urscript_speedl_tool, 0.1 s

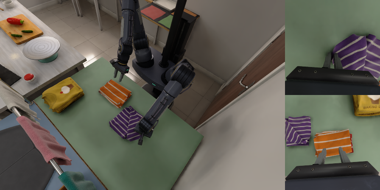R -122 783 603, -27 91 -32, -76 0 65, 41. L 63 934 249, -4 100 2, -93 -5 38, 10. Base. Camera 1747, 6 86 51, 100 -7 0

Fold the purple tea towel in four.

speedl(in_tool([0.000, 0.000, 0.000, 0.00, 0.00, 0.00]), a=5) # right
rq_move(160) # right
speedl(in_tool([0.001, 0.007, 0.000, 0.00, 0.00, 0.00]), a=5) # left
rq_move(238) # left
set_base([0.000, 0.000, 0.00])
